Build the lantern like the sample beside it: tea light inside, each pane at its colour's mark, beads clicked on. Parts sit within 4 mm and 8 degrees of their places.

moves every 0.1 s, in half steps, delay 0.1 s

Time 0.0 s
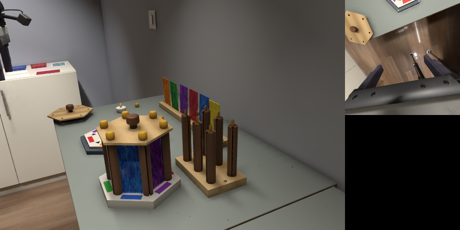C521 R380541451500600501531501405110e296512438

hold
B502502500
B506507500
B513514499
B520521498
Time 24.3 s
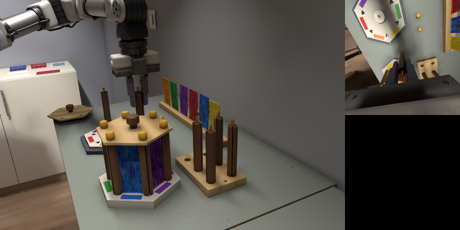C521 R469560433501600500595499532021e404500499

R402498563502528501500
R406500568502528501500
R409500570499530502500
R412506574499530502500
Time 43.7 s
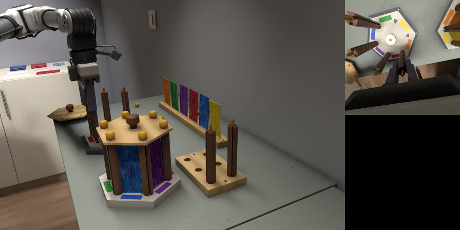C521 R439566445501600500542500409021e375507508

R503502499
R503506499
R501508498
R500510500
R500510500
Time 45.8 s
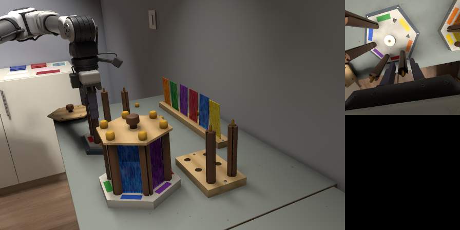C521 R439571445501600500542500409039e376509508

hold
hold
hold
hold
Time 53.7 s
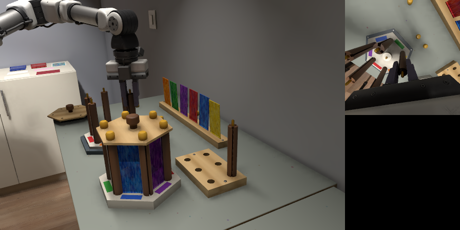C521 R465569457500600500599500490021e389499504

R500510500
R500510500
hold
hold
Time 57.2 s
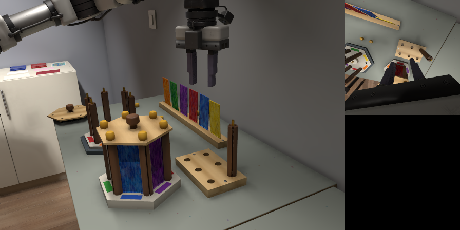C521 R517545413499600500579501439039e443496461

R553524411501520498500
R549532417498520499500
R536542440498516499500
R522548466501510498500
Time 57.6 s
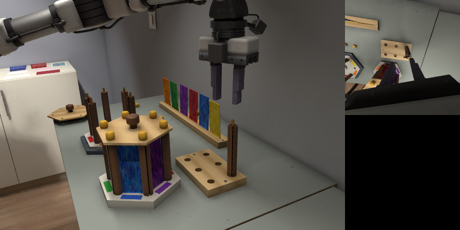C521 R527552396499600500570500429039e452501444

R510532488501504498500
hold
R500500500
hold
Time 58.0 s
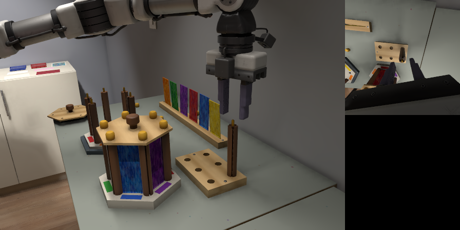C521 R528556394500600500569500427039e453503442

R500502500
R500516500500492500500
R497534501498486499500
R497550501498484499500
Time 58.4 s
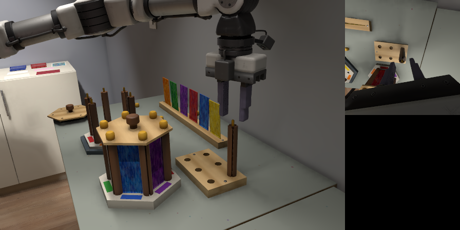C521 R528559394500600500572500431039e453505443

R499556502500488500500
R500552500500492500500
R500540500
R500524500
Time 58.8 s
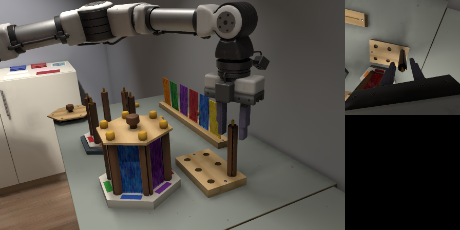C521 R528569394500600500576500435039e453509444

hold
R500500500
R500498500500500500472
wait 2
R500500500
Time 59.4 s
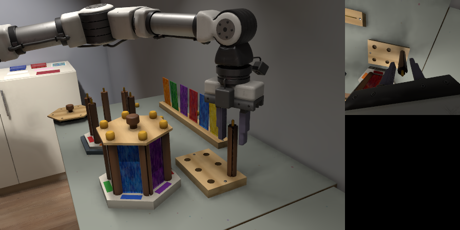C521 R528570394500600500576499436039e453510444

hold
hold
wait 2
R500484500
R496466502
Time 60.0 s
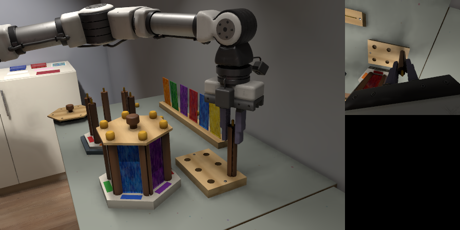C521 R528570394500600500576499436021e453510444

R479452515500494500500
R460454529500488500500
R437466545500482500500
R419482555499480502500
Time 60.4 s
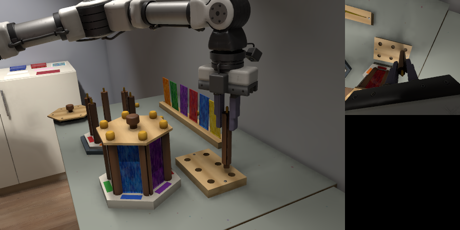C521 R524562397501600500579499439021e451505450

R411494559499480502500
R410498561499480502500e438472588
R410498561501480503500e435476582
R410498561501480503500e431480577
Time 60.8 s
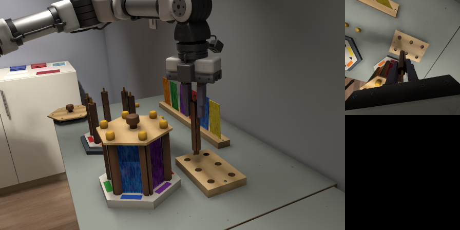C521 R504560410501600500588499452021e436498473

R411500559499480502500
R410500561499478502500
R410498561499478502500
R410498561499480502500
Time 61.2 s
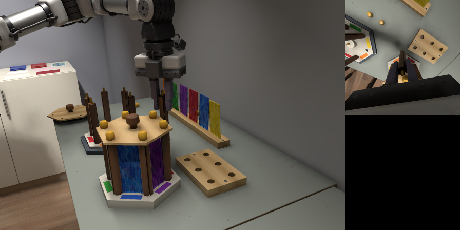C521 R485560423501600500594499466021e420495488

R410498561501480503500
R410500561502480501500
R411506559500480500500
R416514555499480502500
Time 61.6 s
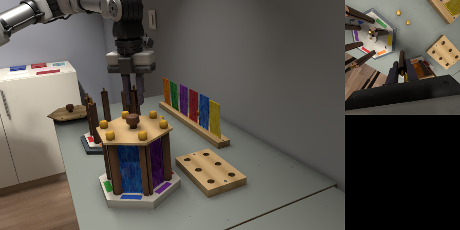C521 R469559434500600500598500478021e405493496

R438528543499484502500
R464538526499488502500
R483530511
R493512503502498501500
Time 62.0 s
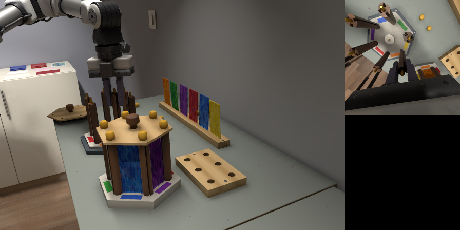C521 R456565443500600499599500489021e390495502

hold
hold
hold
R504502501
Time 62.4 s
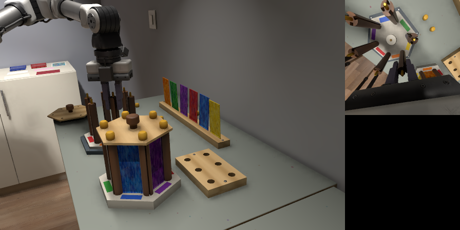C521 R455566443500600500600500490021e389495502

R504506501
R504508501
R502508501
R500508500
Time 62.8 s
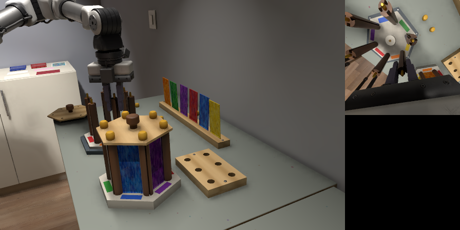C521 R456567443500600500600500490021e390495502

R500500500
hold
hold
hold
